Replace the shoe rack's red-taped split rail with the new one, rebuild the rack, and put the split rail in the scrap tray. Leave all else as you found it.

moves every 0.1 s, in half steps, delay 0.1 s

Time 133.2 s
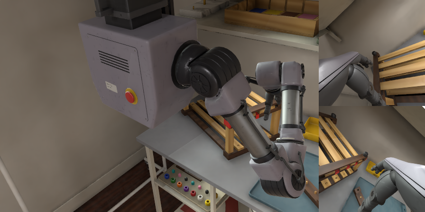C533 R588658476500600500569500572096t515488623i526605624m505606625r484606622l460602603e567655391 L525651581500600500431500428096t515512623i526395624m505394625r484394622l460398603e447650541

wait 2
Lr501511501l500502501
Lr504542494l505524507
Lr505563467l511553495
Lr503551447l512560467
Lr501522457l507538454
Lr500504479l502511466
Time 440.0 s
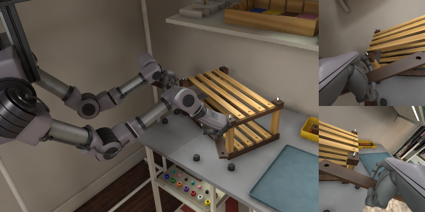C533 R536678474504599513599498486016t515525608i523566609m505545562r488543555l472540551e437658444 L494678568512599496449503414016t515475608i523434609m505455562r488457556l472460551e408658509

R505462487498512500500 L498462510500488500500
L499486504
R500498498
L500500500
hold
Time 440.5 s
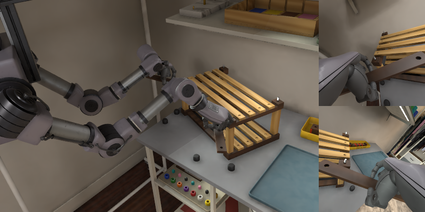C533 R537671471505599512598498479016t515525608i523566609m505545562r488543555l472540551e440655445 L493671569512599497456502410016t515475608i523434609m505455562r488457556l472460551e412654511

hold
B504501500
B513503500
B525507500
B538511499
R503498505 B548513499
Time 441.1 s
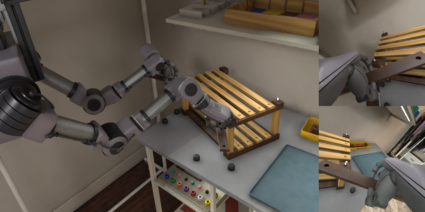C533 R540671474505599511598498479016t515525608i523566609m505545562r488543555l472540551e444655449 L497671573512599497455502411016t515475608i523434609m505455562r488457556l472460551e416654514

B555515499
B559516499
B560517499
B559517499
B551514499
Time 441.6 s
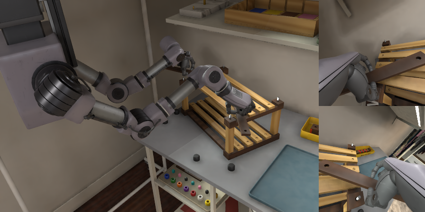C533 R564671494505599512598498479016t515525608i523566609m505545562r488543555l472540551e467655468 L521671592512599497455502411016t515475608i523434609m505455562r488457556l472460551e439654533

B543512499
B532509499
B518505500
hold
hold
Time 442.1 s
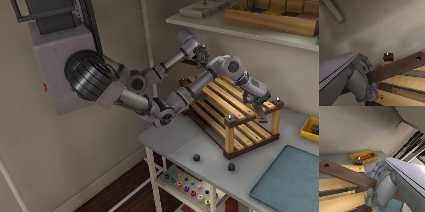C533 R581671508505599512598498478016t515525608i523566609m505545562r488543555l472540551e483655482 L538671606512599497455503411016t515475608i523434609m505455562r488457556l472460551e456654547

hold
hold
hold
hold
R500500500500506500500 L502500500500494500500
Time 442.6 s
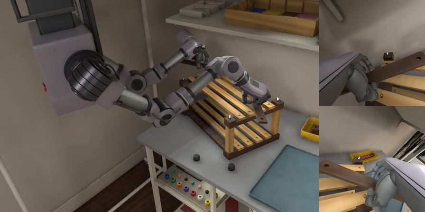C533 R580671507505599512598498478016t515525608i523566609m505545562r488543555l472540551e483655482 L537671605512599497455502411016t515475608i523434609m505455562r488457556l472460551e455654547

R500498500500512500500 L504498501500488500500
R500496500500522500500 L508498502500478500500
R502498500500532502500 L510498500498468500500
R502498500500536502500 L512498501499464498500
R502498500500536502500 L512498501500464498500
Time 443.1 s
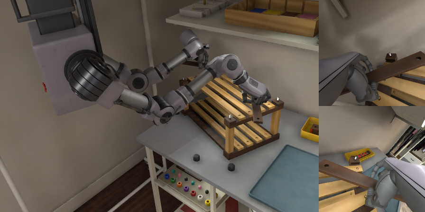C533 R580671507506599511593498463016t515525608i523566609m505545562r488543555l472540551e484653484 L539671606512599498470502405016t515475608i523434609m505455562r488457556l472460551e458652546

R500498500500538502500 L510498500500462500500
R500498498500538502500 L509498498498462500500
R502496500500538502500 L505498497498462500500
R500498500500538502500 L498498491500462500500
R502498500500538502500 L495498488500462502500
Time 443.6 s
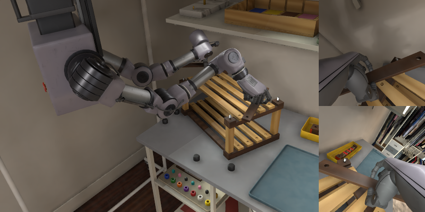C533 R581671507508599508575500434016t515525608i523566609m505545562r488543555l472540551e487647487 L541671606514599502504501400016t515475608i523434609m505455562r488457556l472460551e464645547

R500498500500538500500 L493500488498464501500
R500498502500536500500 L493498488498464501500
R497498505500536500500 L491500488498462501500
R499498506500536500500 L493498488500464502500
R499500506502534500500 L493500488500468502500
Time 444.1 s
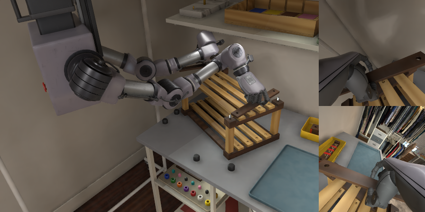C533 R580670507510599505548500412016t515525608i523566609m505545562r488543555l472540551e493639490 L539670602512599505538500408016t515475608i523434609m505455562r488457556l472460551e469638546

R499506504502526499500 L494506490500476500500
R498510501502516499500 L497512495498484500500
R498514501 L498514500
R500510502500502500500 L500510502
R500506500 L500506500
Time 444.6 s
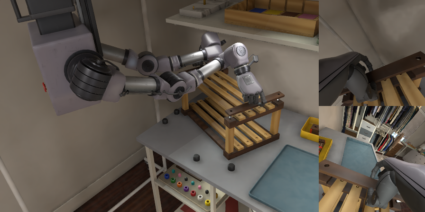C533 R580672508511599504529501404016t515525608i523566609m505545562r488543555l472540551e496633491 L538672601510599507555500417016t515475608i523434609m505455562r488457556l472460551e471633547

R500504500 Lt502492497i500508498
hold
hold
hold
hold
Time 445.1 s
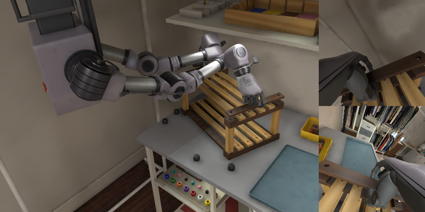C533 R580673508511599504528501404016t515525608i523566609m505545562r488543555l472540551e496633491 L538673601510599506555500417015t515475608i523434610m505455562r488457556l472460551e471633547

hold
hold
R500498498
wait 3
R500496502 L500502500502498500500
R500492502 L500502498
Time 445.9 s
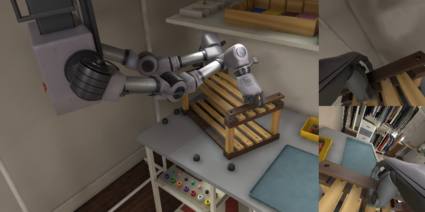C533 R580673508511599504528501404016t515525608i523566609m505545562r488543555l472540551e496634491 L538673601510599507555500417015t515475608i523434610m505455562r488457556l472460551e471633547

R497490503497502495500 L501504496503498503500
R497490505494504492500 L499506498503496503500
R496496507496502493500 L499510498503496503500
R499498506497502495500 L500514500
L500514498
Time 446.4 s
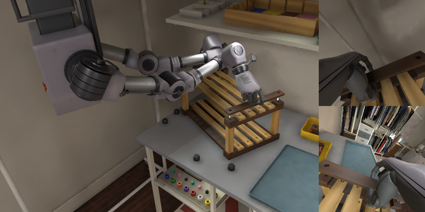C533 R580671509516599501527497404016t515525608i523566609m505545562r488543555l472540551e495633492 L537675600508599510558504418015t515475608i523434610m505455562r488457556l472460551e472632547

L500512500
L500508500
hold
hold
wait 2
L500496500503500497500
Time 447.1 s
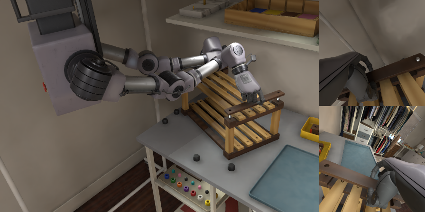C533 R580671509516599500526496404016t515525608i523566609m505545562r488543555l472540551e495633493 L537677600508599510558504418015t515475608i523434610m505455562r488457556l472460551e472632547

L500492500503500495500
L498494500501500494500
L498498501501502496500
L497502503
L500502502500502498500
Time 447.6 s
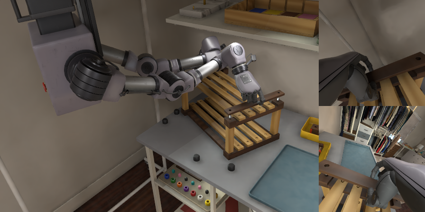C533 R580671509516599500526496404016t515525608i523566609m505545562r488543555l472540551e495633493 L537676600511599511557503418015t515475608i523434610m505455562r488457556l472460551e470635546

hold
L500500498502498500500
L503500497502496500500
L503498497500496500500
L503498497500496500500
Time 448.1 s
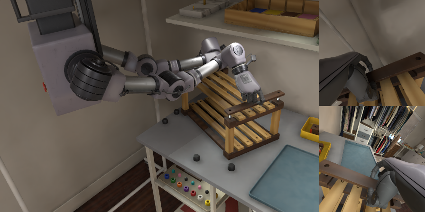C533 R580671509516599500526496404016t515525608i523566609m505545562r488543555l472540551e495633493 L537677600512599512558503418015t516475608i523434610m505455562r488457556l472460551e470635546

L502500499
hold
L502500500
L501500502500502498500
L501500504500504498500
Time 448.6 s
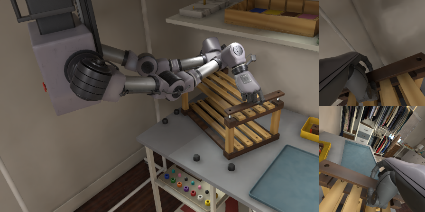C533 R580671509516599500526496404016t515525608i523566609m505545562r488543555l472540551e495633493 L538677600511599512559503419015t515475608i523434610m505455562r488457556l472460551e471634546

L499500506500504500500
L499500506500504500500
L500500502
L499500498500498500500
hold
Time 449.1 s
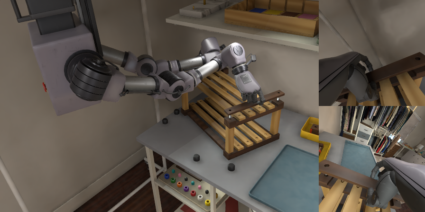C533 R580671509516599500526496404016t515525608i523566609m505545562r488543555l472540551e495633493 L538677601513598512556503418015t515475608i523434610m505455562r488457556l472460551e470636546

L500500498500498498500
L502502499
hold
L500502500
hold
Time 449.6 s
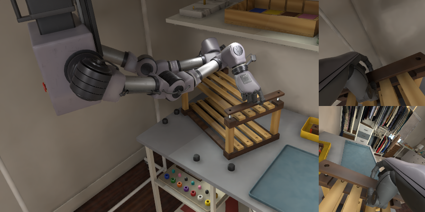C533 R580671509516599500526496404016t515525608i523566609m505545562r488543555l472540551e495633493 L538677600513598513558503418015t515475608i523434610m505455562r488457556l472460551e470636546

hold
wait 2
R500502500
R500504500498500500500
R500506500 Lt501493498i499509496
R500504500499500498500
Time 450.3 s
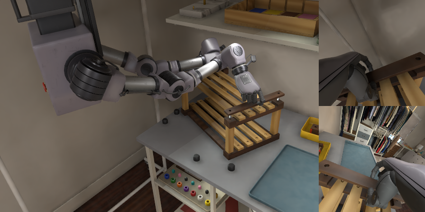C533 R580672509516599499526495404016t515525608i523566609m505545562r488543555l472540551e495633493 L538677600513598512558503418015t515475608i523434610m505455562r488457556l472460551e470636545

hold
hold
hold
R500502500
R500502500500498500500 L502502500498500501500
R502504500 L502504500497500503500
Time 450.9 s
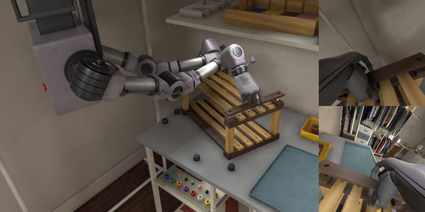C533 R580672509517598499526494404016t515525608i523566609m505545562r488543555l472540551e495634493 L538678600513598512558503418015t515475608i523434610m505455562r488457556l472460551e470636545

R502504500502498500500 L501504502497500503500
R502506500 L500506502
R500510500 L500508502498500501500
R500512500 L500508500
R500512500 L500510500
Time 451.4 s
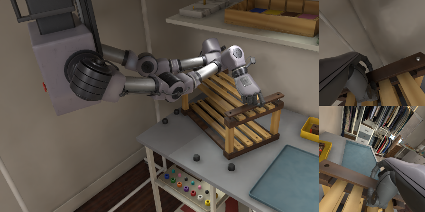C533 R580674509517599500527495404016t515525608i523566609m505545562r488543555l472540551e495634492 L538679600511599510558502418015t515475608i523434610m505455562r488457556l472460551e471634547

R500508500 L500512500
R500504500
Rt501508497i499492498l500501500
hold
hold
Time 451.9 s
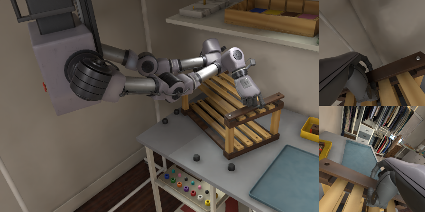C533 R580676509517599500527495404016t515525608i523566610m505545562r488543555l472540551e495635492 L538679600511599510558502418015t515475608i523434609m505455562r488457556l472460551e471634547

hold
R499504498499500504500 L498508501498500501500
R497510497499500506500
R498510501499500506500 L500506500498500501500
R499508504 L500508498498500501500
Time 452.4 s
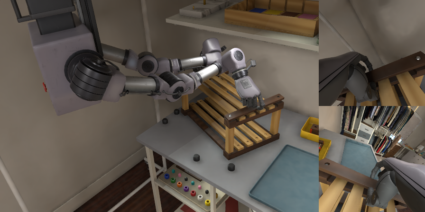C533 R580677509514599499527495404015t516525608i523566611m505545562r488543555l472540551e495634492 L538679601511599509558501418015t515475608i523434609m505455562r488457556l472460551e471633547

R502504500 L498508501498500501500
R499506496 L495508503
R497506497 L494510499
R496504501 L497510495
R498502501 L499510498
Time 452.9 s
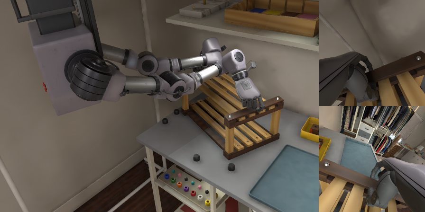C533 R579679509514599499527495404015t515526608i523567611m505545562r488543555l472540551e496633492 L538679601510599508558501418015t515475608i523434609m505455562r488457556l472460551e471633548

R500504498 L498510501
R500504498
R500502500 L498510500
L499510498
hold
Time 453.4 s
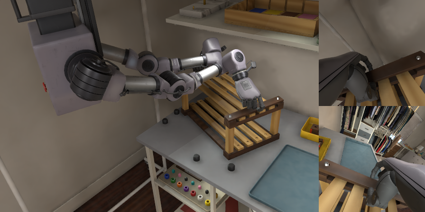C533 R580679509514599499527495404015t515526608i523566611m505545562r488543555l472540551e496633492 L538680601510599508558501418015t515475607i523434609m505455562r488457556l472460551e471633548

hold
R498502500 L497504497501500502500
L497500497503500503500
Rt501507498i499491496 L498502501503500503500
R500502498 L497504503
R500502500 L500504502
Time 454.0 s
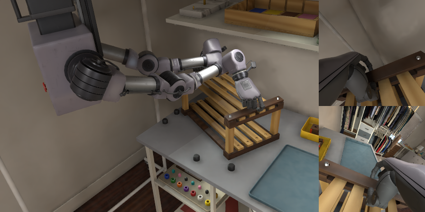C533 R580679509514599499527495404015t515525608i523566611m505545562r488543555l472540551e496633492 L538679601509599510558503418015t515475608i523434609m505455562r488457556l472460551e471632547

R498502501 L502504499
L503504497
R497502503 L499504496
R498502501 L495504497
R500502500 L492506498
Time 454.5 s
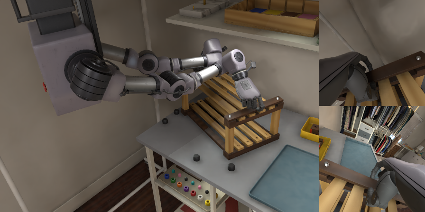C533 R579679509514599499527495404016t515525608i523566610m505545562r488543555l472540551e496633492 L538679601509599510558503418015t515475608i523434609m505455562r488457556l472460551e472632547

R500502498 L493506503
R501502496 L497506505
R500502498 L500506500
R498502501 L501506494
L501508496
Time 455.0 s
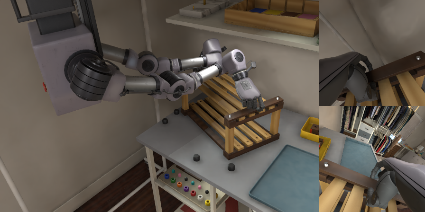C533 R580679509514599499527495404016t515525608i523566610m505545562r488543555l472540551e496633492 L538680601509599511558503418015t515475608i523434609m505455562r488457556l472460551e471633547

R498502500
L498508500
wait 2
L496502499496500499500
R500504498501500502500 L496498501494500499500
R501504496 L495498505
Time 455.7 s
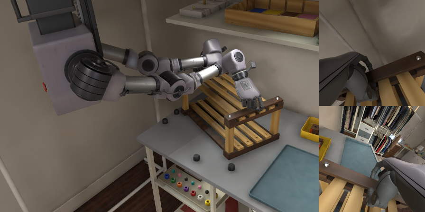C533 R579679509514599499527495404016t515525608i523566610m505545562r488543555l472540551e496633492 L538679600510599510558502418015t515475608i523434609m505455562r488457556l472460551e471633547

R501504494 L496498507
R501504494 L497502505
L500502502
R497504503 L505502495
R496504509 L509502490
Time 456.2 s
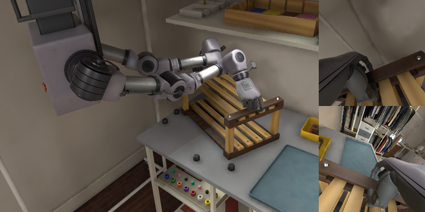C533 R580679508513599500528496404016t515524609i523565610m505545562r488543555l472540551e496633492 L537680601510599508558501418015t515475608i523434610m505455562r488457556l472460551e471633548

R496502509 Lt503492497
hold
R500504498 L495500503
R502504492 L488502509
R502504490 L488502509
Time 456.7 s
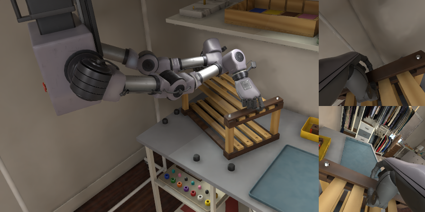C533 R579679509513599500527496404016t515525608i523566610m505545562r488543555l472540551e496632492 L538680600510599508558501418015t515475608i523434610m505455562r488457556l472460551e471633547

L495502503
R498502501 L503502497
R496502507 L506502491
R497502505 L505504495
R500504500 L502504500
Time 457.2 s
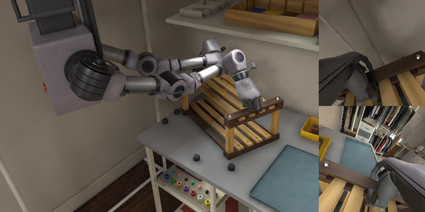C533 R579679509513599500527496404016t515525609i523566610m505545562r488543555l472540551e496633492 L537680600510599508558501418015t516475608i523434610m505455562r488457556l472460551e471634547

L499504504
L500504502
hold
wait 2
Rt501504498i500496498 Lt501496499i500504498
Rt501500500i500499500 Lt500501500i500501500
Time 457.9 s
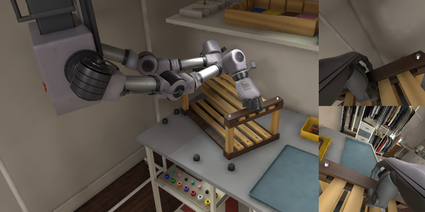C533 R579679509513599500528496404016t515525608i523566610m505545562r488543555l472540551e496633492 L538681600510599508558501418015t516475608i523434610m505455562r488457556l472460551e471633548

Rt500499500i500501500 Li500499500
Lt500501500
Rt500498500i500502500 Lt500501500i500499500
Lt500502500i500499500
Rt500494500i501506500m500500501r500500501 Lt500505500i500495500m500500501
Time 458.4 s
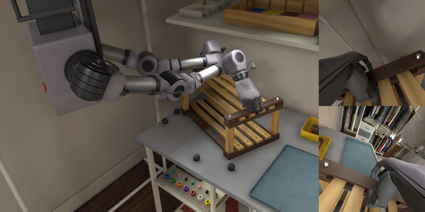C533 R579679509513599500528496404019t515523609i523567610m505545562r488543555l472540551e496633492 L538681600510599508558501418018t515477608i523432610m505455562r488457556l472460551e471633548

Rt500493500i501509500m500499505r500498505l500499504 Lt501508500i501492500m500501505r500502504l500501504
Rt500495500i500507500m500499506r500499505 Lt500505500m500502507r500503506l501503505
Rt500499500m500500506r500499505l500499504 Lt500502500i500497500m500502508r500503507l501502506
Rm500500506r500499505l500499504 Lm500500506r500501506l500501504
Rm500499505r500499505l500499504 Lm500499504l500500503
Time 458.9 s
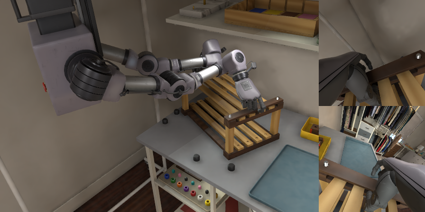C533 R579679509513599500528496404028t515517609i524576610m505545569r488541561l473539555e496633492 L538681600510599508558501418028t516483608i524424610m505458570r489460563l473462557e471633548

Rm500499504r500499504l500499503 Lm500499503l500500502
Rl500499502 Lr500500501
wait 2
R500496500 L500498500
R500492500 L500492500
R500482500 L500482500
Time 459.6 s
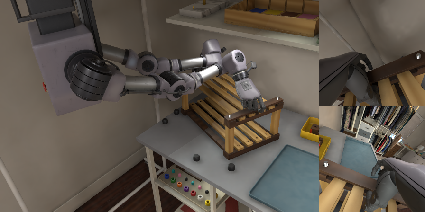C533 R579679509513599500528496404028t515517609i524576610m505543574r489540566l473538559e496633492 L538681600510599508558501418028t516483608i524424610m505457574r489460566l473462559e471633548

R500470500 L500472500
R500466502 L500466500
R500468502 L500468500
R500476500 L500476500
R500484498 L500484500
